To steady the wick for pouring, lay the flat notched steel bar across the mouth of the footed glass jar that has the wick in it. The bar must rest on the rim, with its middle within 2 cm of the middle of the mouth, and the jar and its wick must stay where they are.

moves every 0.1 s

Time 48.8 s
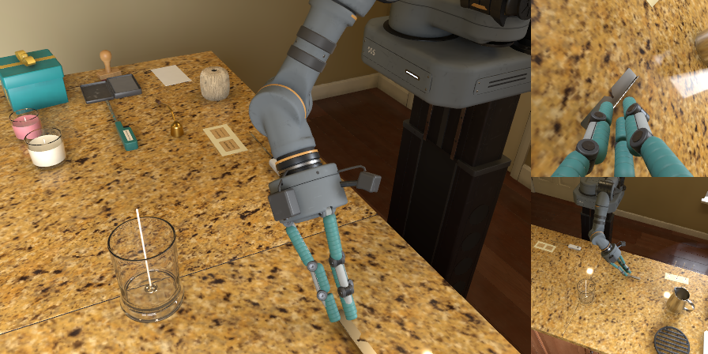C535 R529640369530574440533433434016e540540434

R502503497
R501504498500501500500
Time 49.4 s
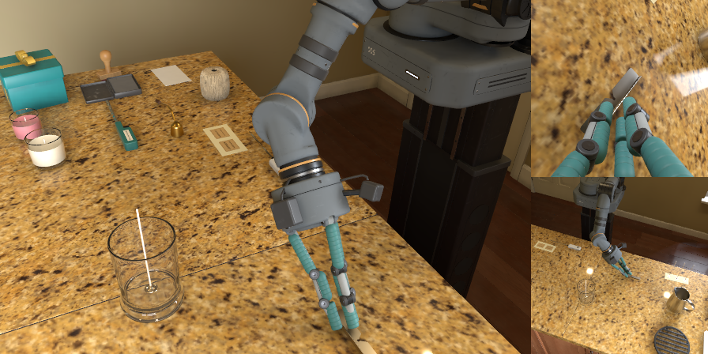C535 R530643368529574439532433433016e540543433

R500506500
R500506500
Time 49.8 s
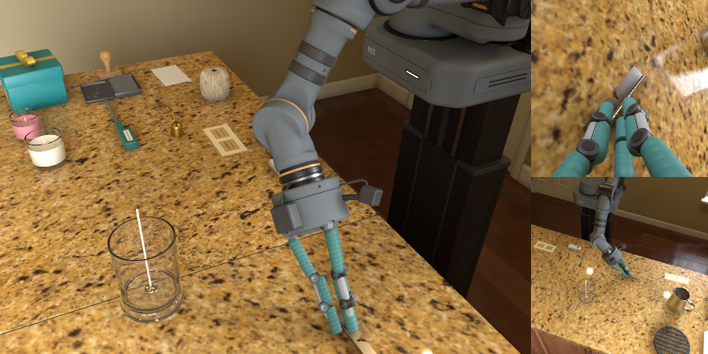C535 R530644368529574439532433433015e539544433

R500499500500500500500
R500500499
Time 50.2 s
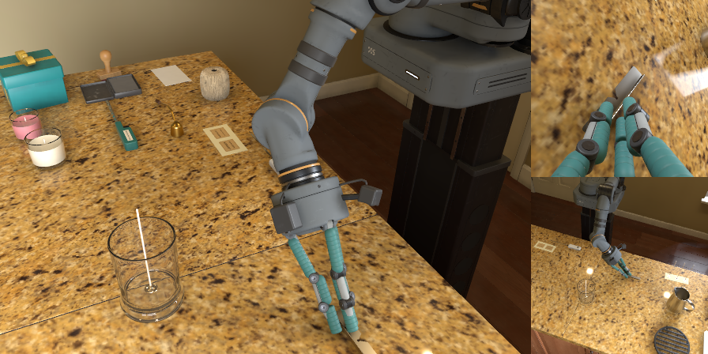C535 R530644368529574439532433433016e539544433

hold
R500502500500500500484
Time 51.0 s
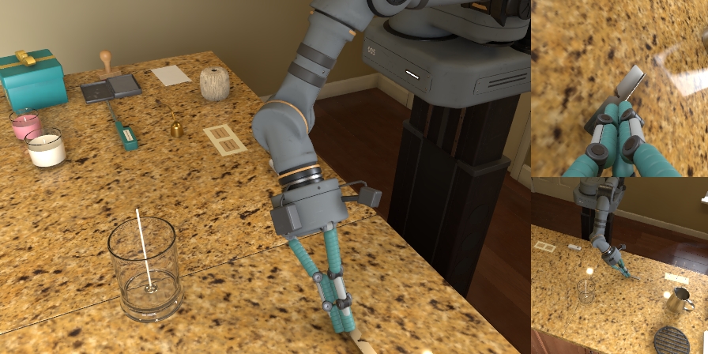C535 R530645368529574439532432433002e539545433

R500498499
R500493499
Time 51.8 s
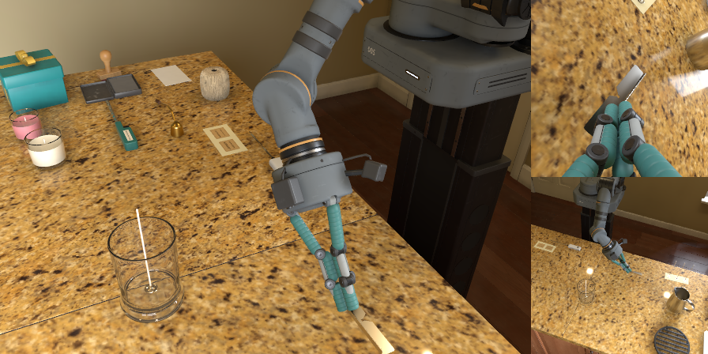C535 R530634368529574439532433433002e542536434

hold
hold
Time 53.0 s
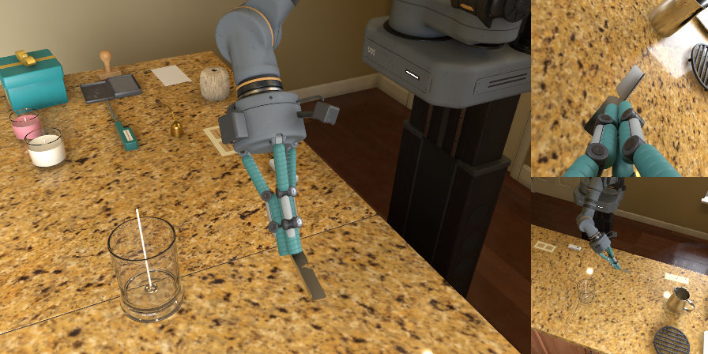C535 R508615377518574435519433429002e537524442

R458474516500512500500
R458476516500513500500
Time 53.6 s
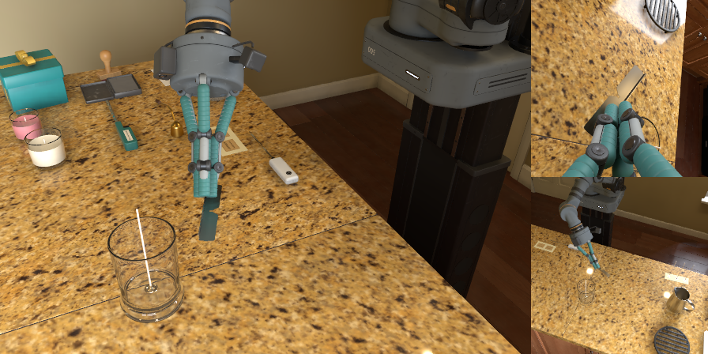C535 R479600388498574433497433426002e531519450

R453485515500512500500
R451489514499512501500
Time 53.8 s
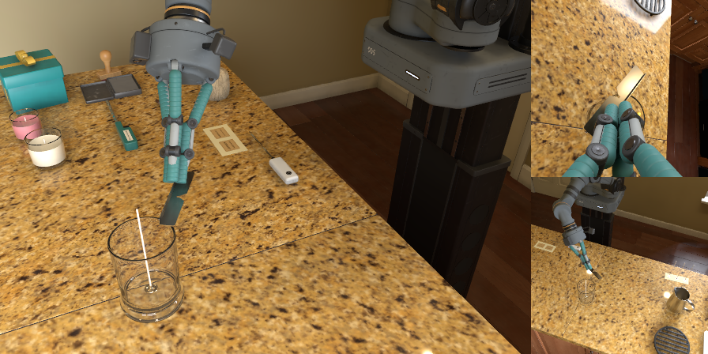C535 R469597391493574433491433426002e527518452

R452495511499510501500
R457505506500507501500
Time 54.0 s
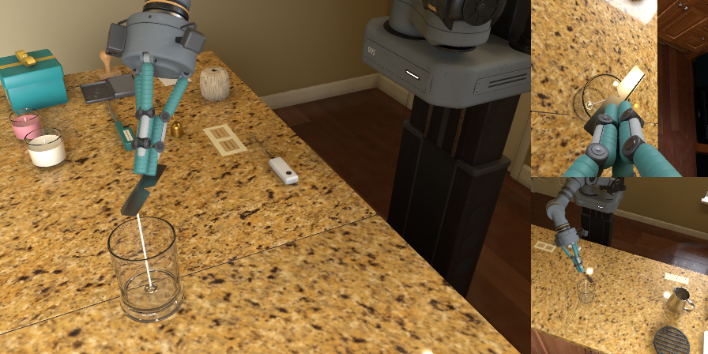C535 R458596393488574434486433427002e522520453

R464516500500504501500
R479523494
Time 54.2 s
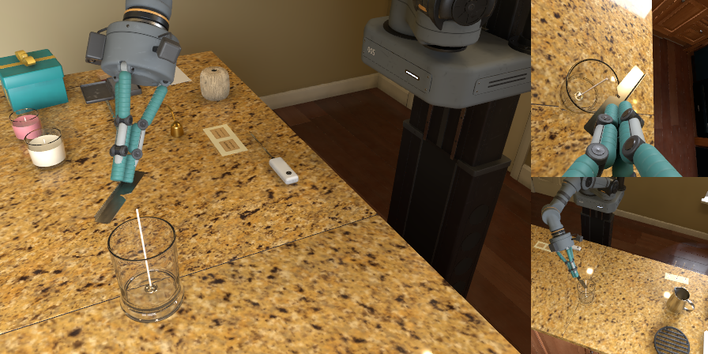C535 R452599393487574434485433427002e516524453

R493524492
R501519492
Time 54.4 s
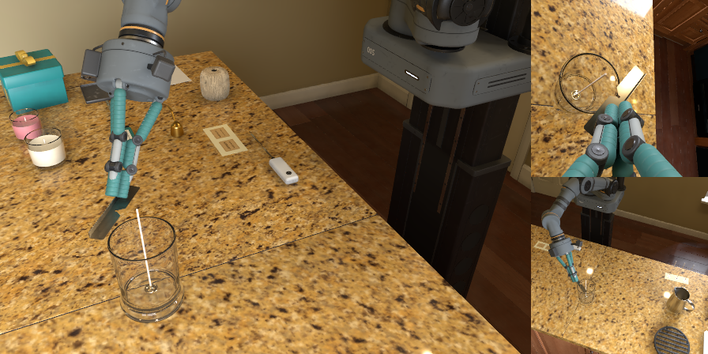C535 R450606391487574434485433428002e513528452

R504513494
R503507497
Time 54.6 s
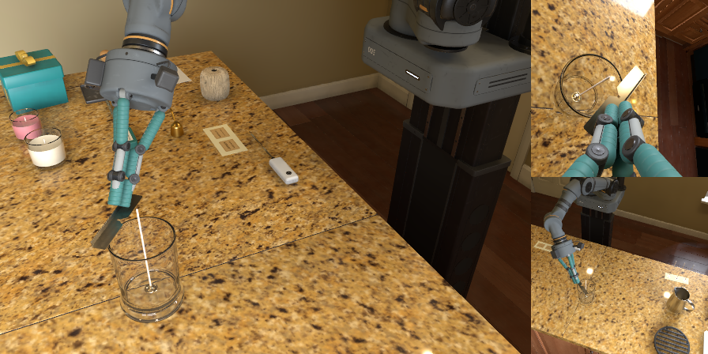C535 R451608390486574434485433428002e513529451

R501503499
hold
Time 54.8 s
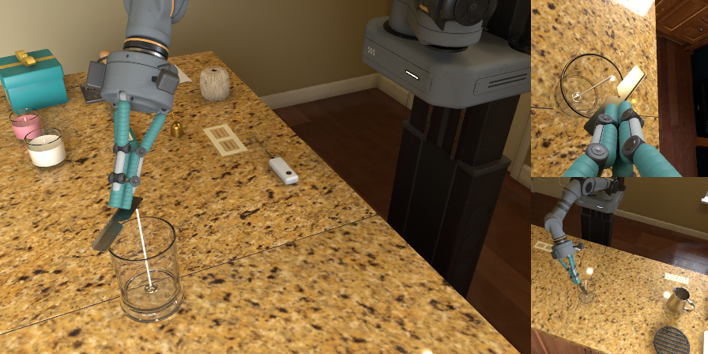C535 R451608390486574434485433428002e514530451

hold
R501501500
R502502500
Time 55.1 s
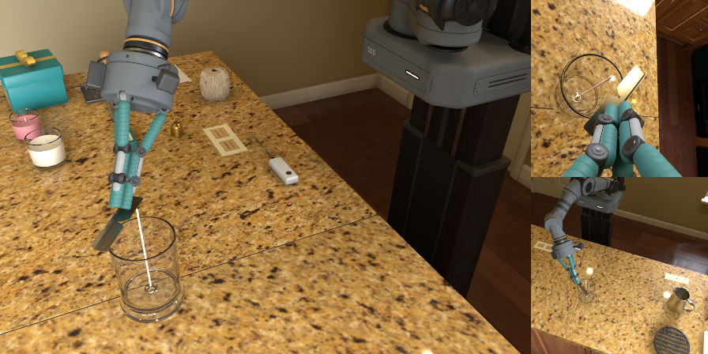C535 R451608390486574434485433428002e514530451

R504503500
R504503500
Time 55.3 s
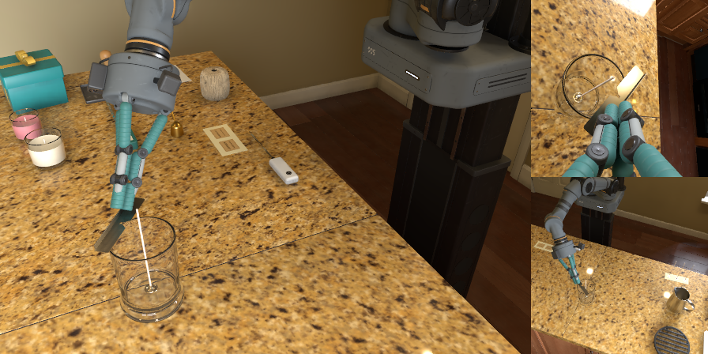C535 R452609390486574434485433428002e514530451

R505503500
R504503500
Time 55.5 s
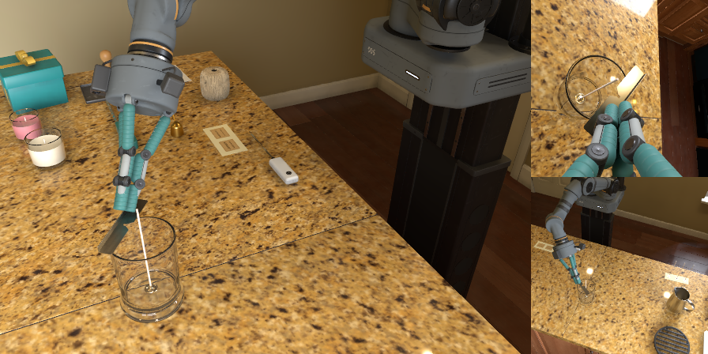C535 R453610390486574434485433428002e515530450

R504503500
R504503500
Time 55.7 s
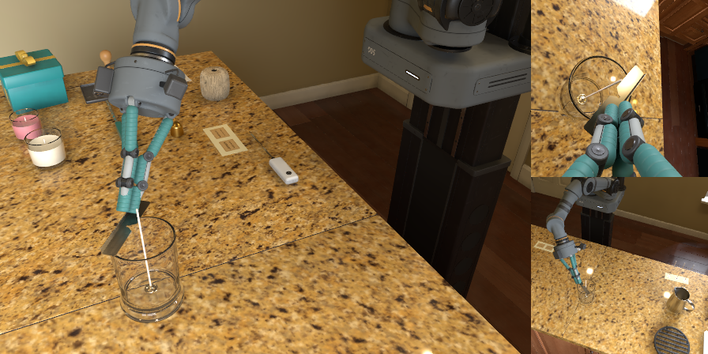C535 R454610390486574434485433428002e515530450

R504503499
R505502499
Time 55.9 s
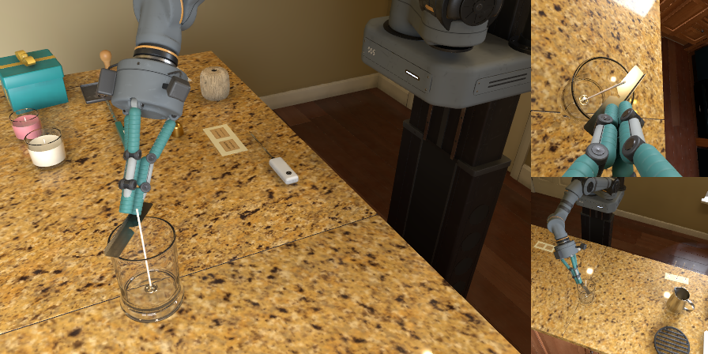C535 R454611390486574434485433428002e516530450

R505502500
R504503500
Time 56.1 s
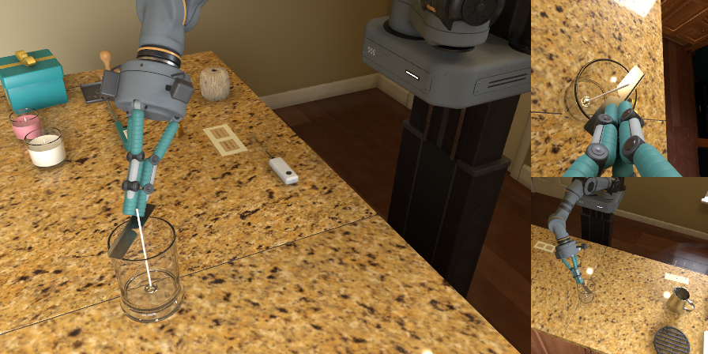C535 R456611390486574434485433428002e517530450

R503503499
R501504499
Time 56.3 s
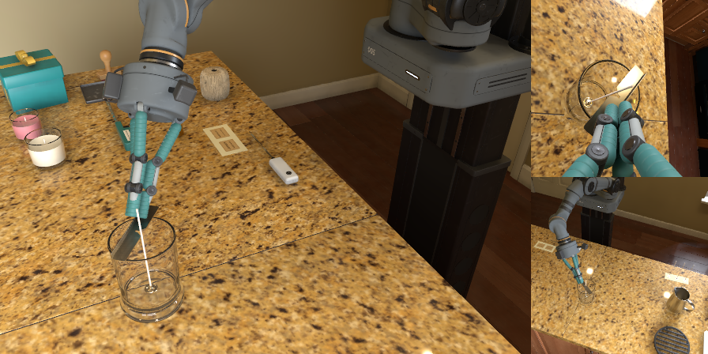C535 R456612390486574434485433428002e517530450

R500505500
R499504500
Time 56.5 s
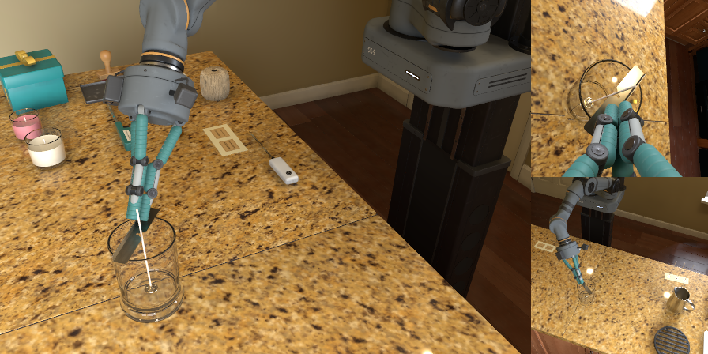C535 R457613390486574434485433428002e517531450

R499504501
R500505501
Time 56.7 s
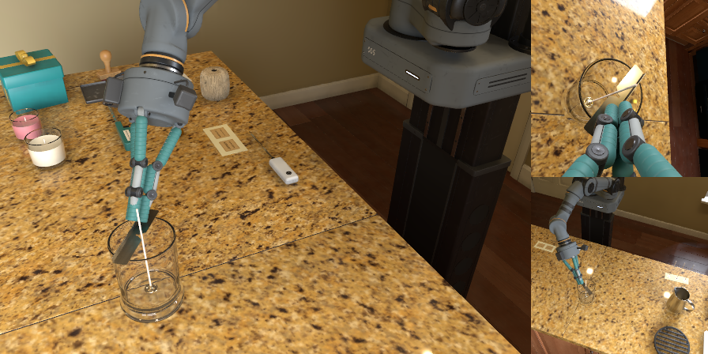C535 R456614390486574434485432428002e517531450

R500500500
hold
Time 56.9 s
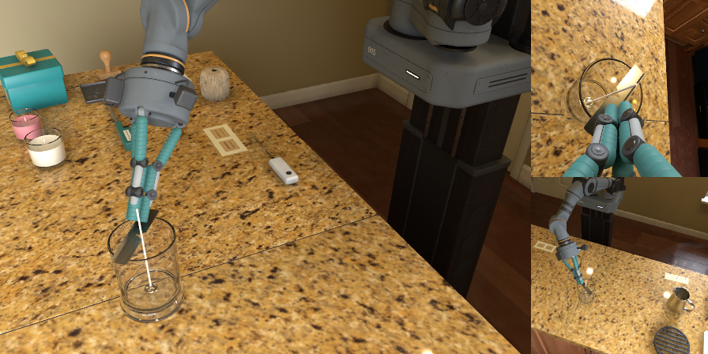C535 R456614390486574434485432428002e517531450

hold
hold
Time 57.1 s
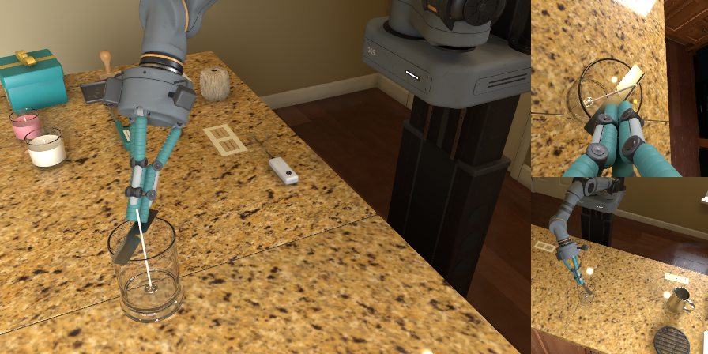C535 R456614390486574434485433428002e517531450

hold
hold
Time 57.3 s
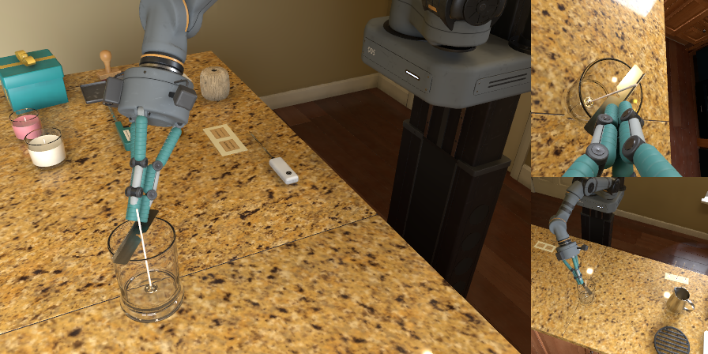C535 R456614390486574434485433428002e517531450

R500499500
R501498500500500500512
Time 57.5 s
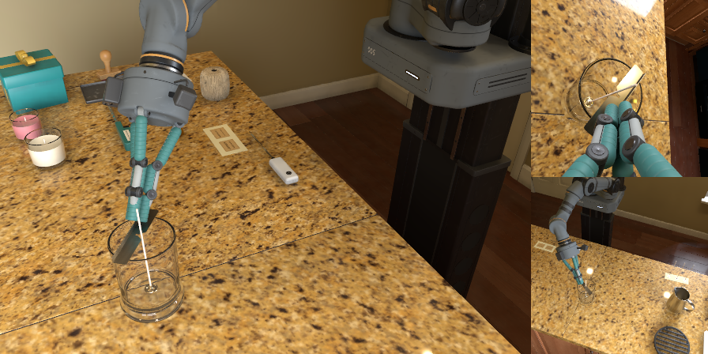C535 R456614390486574434485433428002e517531450

R501498500
R500497500
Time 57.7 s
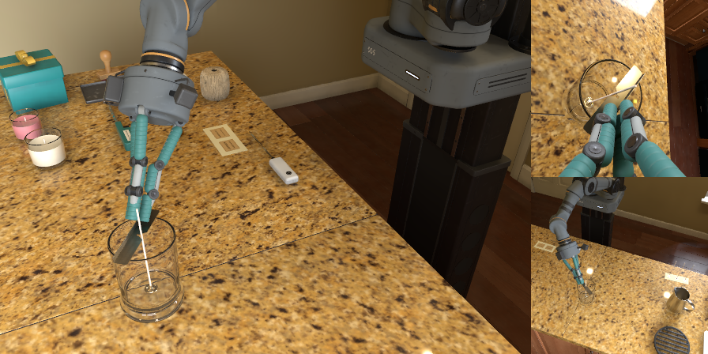C535 R457613390486574434485433428010e517530450

hold
R500498501
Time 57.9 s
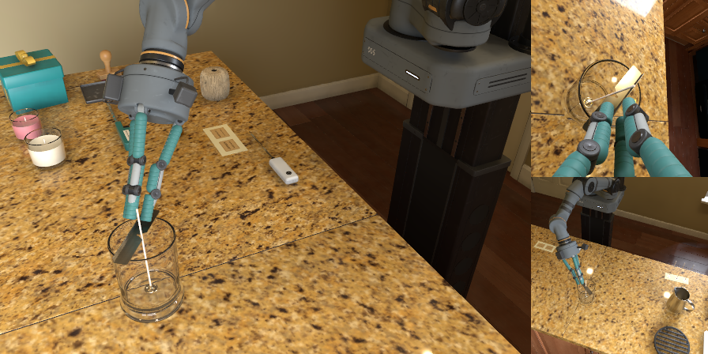C535 R456613390486574434485433428014e517530450

R500495502
R501492504500500500516
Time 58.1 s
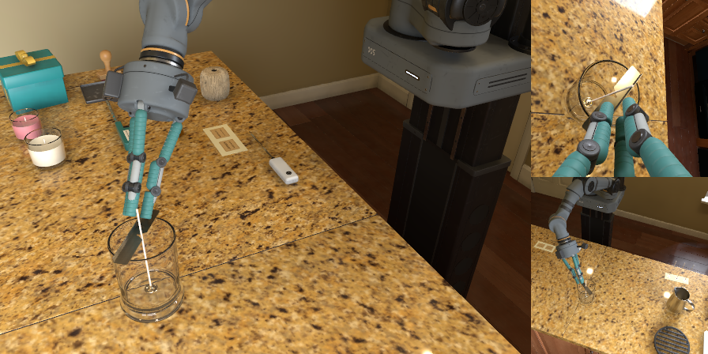C535 R456611390486574434485433428014e517529450

R502487510
R503482515500500499540
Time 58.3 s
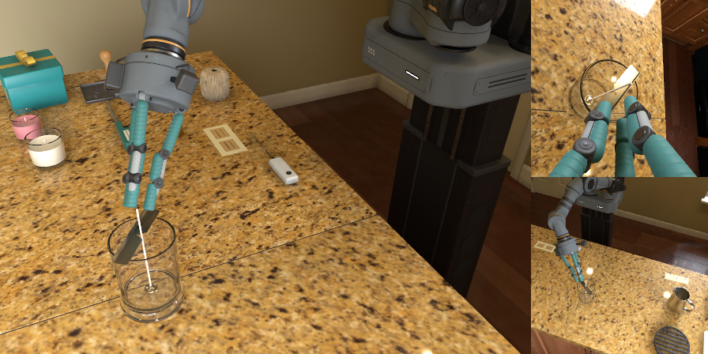C535 R457608393486574434485433428023e518527451

R504477521500500499540
R505474527500500500540
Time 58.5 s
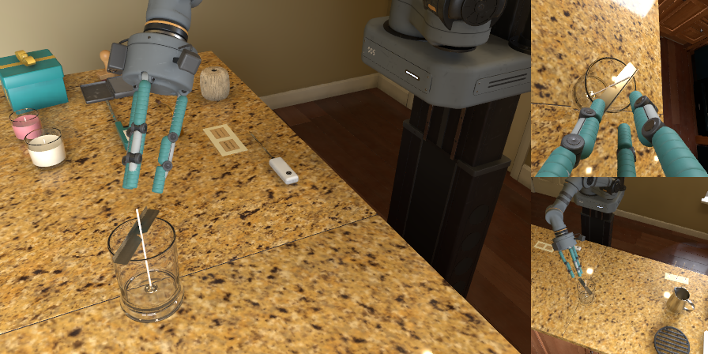C535 R458603398486574434484433428040e520523454

R507472532500499500540
R507472534500499499540
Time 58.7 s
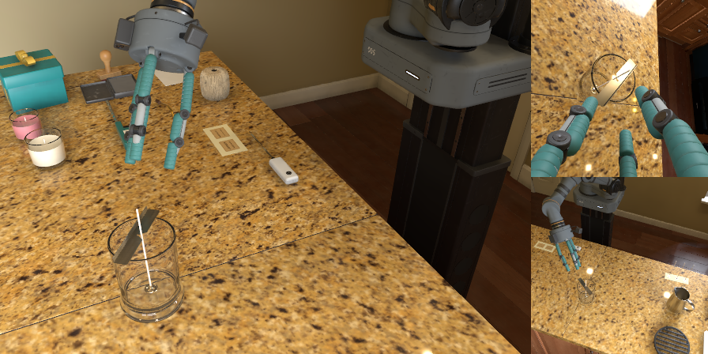C535 R460596405486574434485432428058e523518458

R506476534500500499540
R506480532500500499540
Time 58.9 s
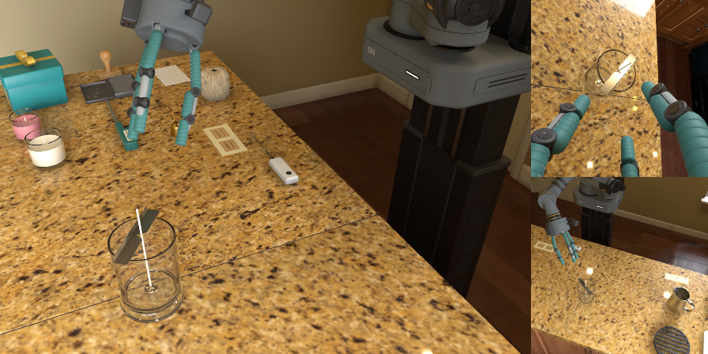C535 R461591412485574434484432428076e525514462

R506484526500499499540
R504489519500499500540
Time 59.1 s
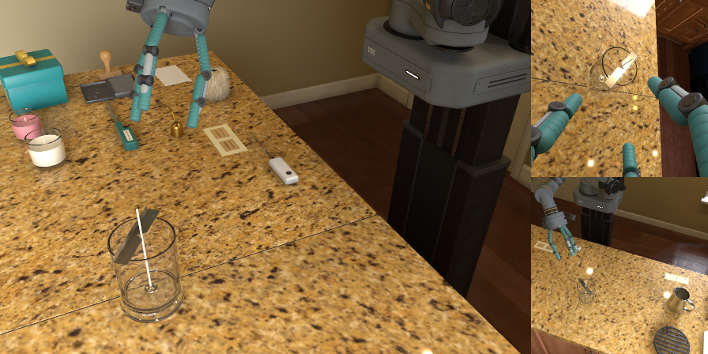C535 R462588418486573434485432428094e527511465

R502495510500499500538
hold
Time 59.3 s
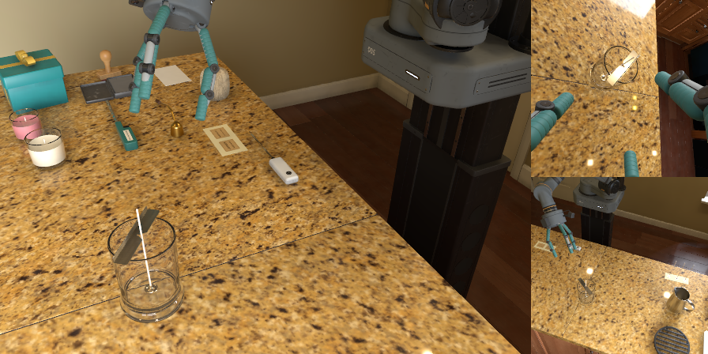C535 R463587419486573434485432428112e527511466

hold
hold
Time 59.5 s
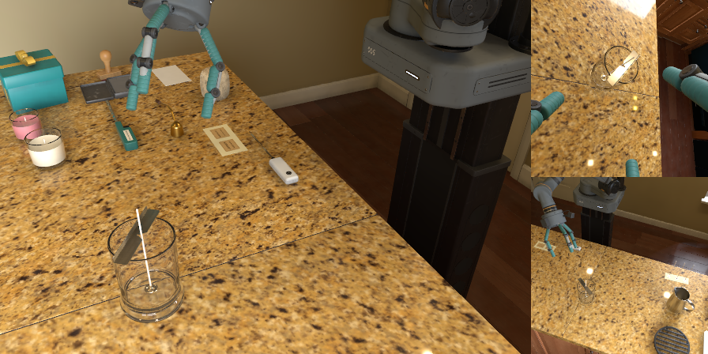C535 R463587419486573434485432428128e527511466

hold
hold
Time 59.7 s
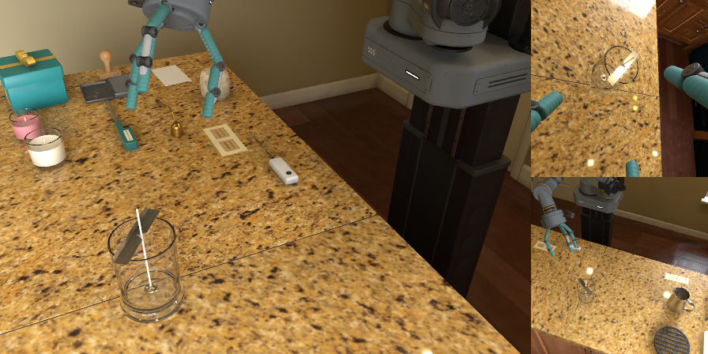C535 R463587419486573434485432428128e527511466

hold
hold
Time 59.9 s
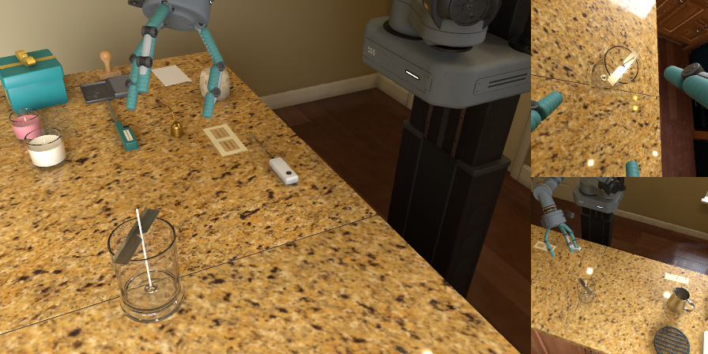C535 R463587419486573434485432428128e527511466

hold
hold
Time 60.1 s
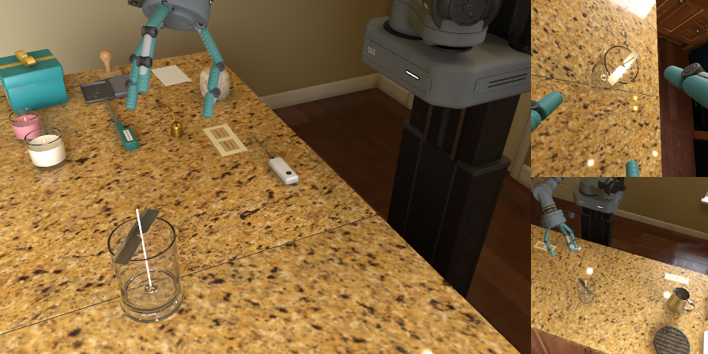C535 R463587419486573434485432428128e527511466

hold
hold
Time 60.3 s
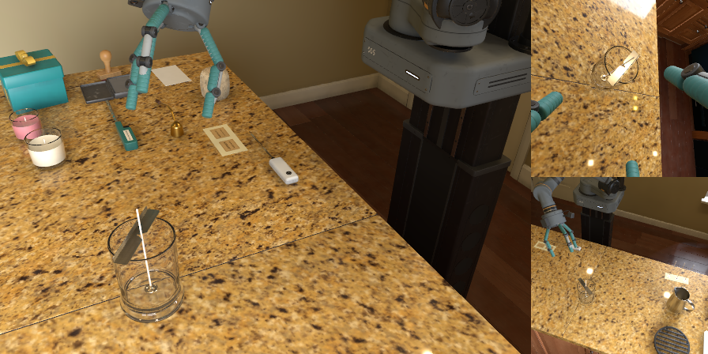C535 R463587419486573434485432428128e527511466

done
